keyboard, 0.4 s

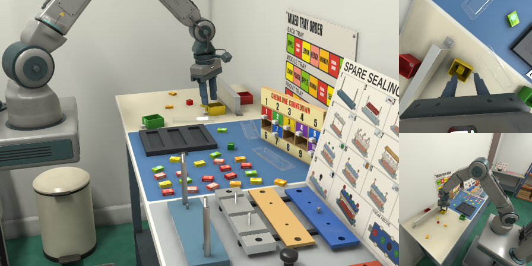R 17 505 1632, 8 100 3, -57 7 -82, 39. Base. Camera 558, -1 36 93, 100 3 0

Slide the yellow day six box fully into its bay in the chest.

> a16 r2 s6 k2 q29 l5 z12
